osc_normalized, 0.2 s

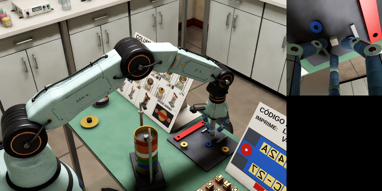R 635 -168 56, 1 -1 -100, 85 52 0, 30, tips 0 -23 147, 20 11 147, -20 11 147. Base. Camera -131 -763 922, 47 65 -59, 79 -61 -4

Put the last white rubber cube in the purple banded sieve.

[0.004, 0.001, -0.090, 0.000, 0.001, 0.064, 0.58, 0.000, 0.000, 0.000, 0.000, 0.000, 0.000, 0.000, 0.000, 0.000, 0.000, 0.000, 0.000]
